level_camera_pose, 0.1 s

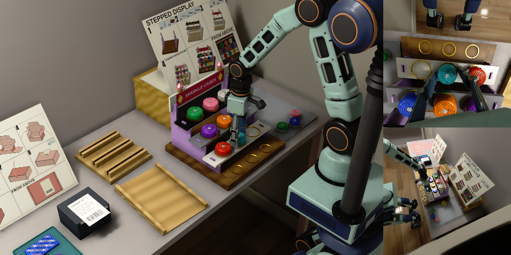R 153 1112 1406, 0 100 -1, -41 -1 -91, 64. Base. Camera 1206, -1 61 79, 100 1 0
R538778601500600499459499409064 B500500500

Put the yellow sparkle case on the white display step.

R538773601500600499459499409067
